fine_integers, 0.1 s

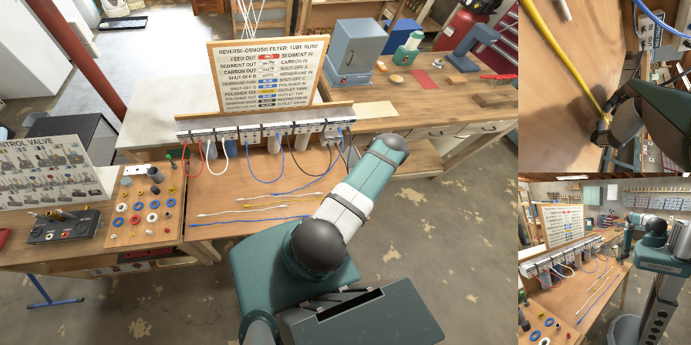R 297 -457 0, -23 -55 -81, 92 -39 0, 10, tips 17 25 106, 19 57 107, 7 44 74. Base. Head -18 58. Camera 5 152 980, 50 -16 -85, -31 -95 0
29653,-45733,40,22466,14896,-7314,1011,1694,2510,10628,1855,5660,10735,655,4380,7412,0,0,0,-3143,10174

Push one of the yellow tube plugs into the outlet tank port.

29588,-45628,-82,22474,14935,-7320,900,1698,2519,10630,1845,5336,10741,652,4382,7425,10,0,1,-3153,10169
